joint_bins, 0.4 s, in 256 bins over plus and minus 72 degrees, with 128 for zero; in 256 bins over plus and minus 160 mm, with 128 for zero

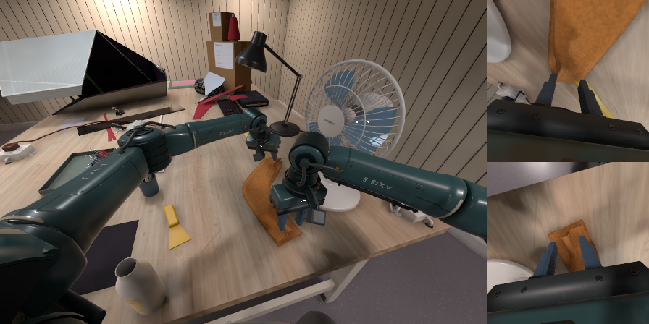R joints 83 14 -83 98 -96 96 -133, 409 14 823, 0 1 -100, -59 81 1, 38. L joints 83 23 -86 58 -104 60 -148, 693 136 813, 45 -18 -87, 13 98 -14, 37. Torso joints 263. Base. Head 20 36. Camera 112 30 1207, 76 28 -59, 34 -94 0

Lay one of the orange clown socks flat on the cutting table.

133 138 133 142 136 134 187 127 137 131 128 124 135 159 160 128 129 128 128 128 128 128
